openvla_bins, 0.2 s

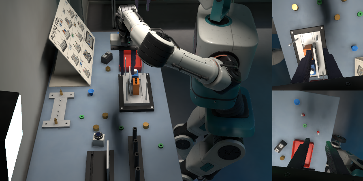R 31 -413 1627, -2 76 65, 100 -3 6, 42. L -36 -79 1325, -2 75 66, -100 2 -5, 30. Base. Camera 981, 2 -76 -65

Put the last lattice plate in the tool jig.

128 128 128 128 128 128 84 121 151 97 128 128 128 60 128 128 128
